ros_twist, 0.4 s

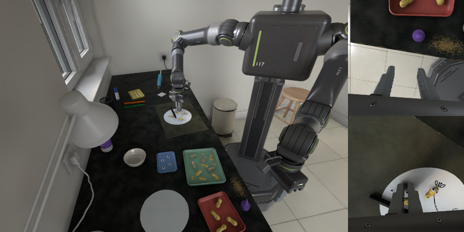R 190 -474 14, 0 1 -100, 27 96 1, 6. L 638 54 103, 6 -3 -100, -76 -65 -2, 39. Camera 1056 -58 632, -73 -38 -57, -43 90 -5

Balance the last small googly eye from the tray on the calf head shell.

right_twist: {linear: {x: 0.002, y: 0.000, z: 0.027}, angular: {x: -0.02, y: -0.01, z: -0.02}}
right_gripper: {position: 0.007}
left_twist: {linear: {x: 0.000, y: 0.000, z: 0.000}, angular: {x: 0.00, y: 0.00, z: 0.00}}
left_gripper: {position: 0.039}
